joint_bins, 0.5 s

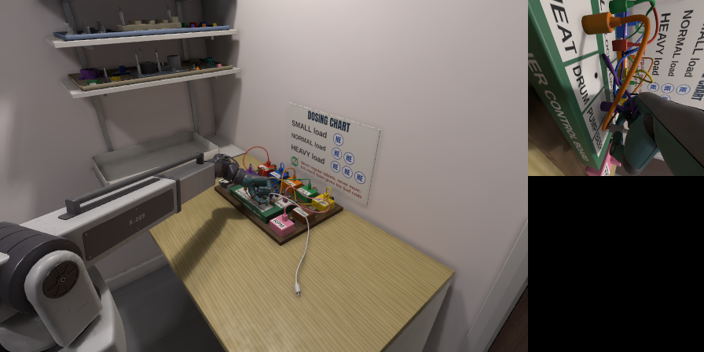R joints -26 77 183 -61 -73 33, 725 126 66, -9 -75 -66, 99 -13 1, 0, tips 13 39 104, 19 59 102, 7 32 70, -8 29 63, -17 31 56. Torso joints 702. Base. Camera 99 -517 693, 60 63 -49, 72 -70 -3

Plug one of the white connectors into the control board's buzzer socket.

127 125 131 127 129 131 0 128 128 128 128 128 128 128 128 128 128 128 128 128 128 128 128 128 128 128
